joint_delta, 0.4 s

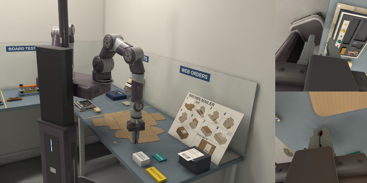R joints 102 32 65 83 -61 1 -86, 0 -460 38, -1 0 -100, 71 -70 -1, 8. L joints 24 24 48 117 -1 -9 37, 260 276 116, 0 0 -100, 87 -50 0, 30. Torso joints 827. Base. Camera -1155 -1071 742, 85 45 -29, 48 -88 4

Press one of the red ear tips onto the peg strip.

R294271734494579502600498 L754515495490527503219500 B500500500
